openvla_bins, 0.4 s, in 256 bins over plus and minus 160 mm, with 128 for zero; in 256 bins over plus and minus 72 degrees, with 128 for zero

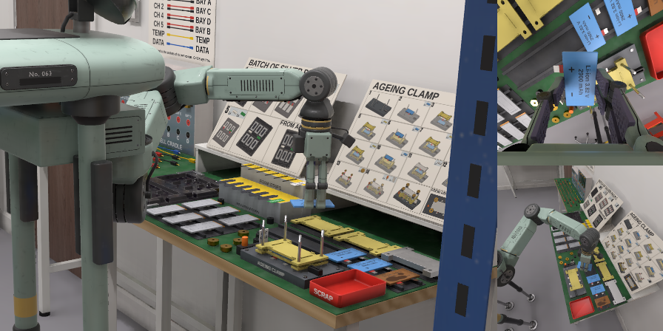R 138 67 1799, -3 97 24, 12 24 -96, 47. Base. Camera 1424, 4 -97 -23

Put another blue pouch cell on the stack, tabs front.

114 127 104 131 48 109 84 128 128 128
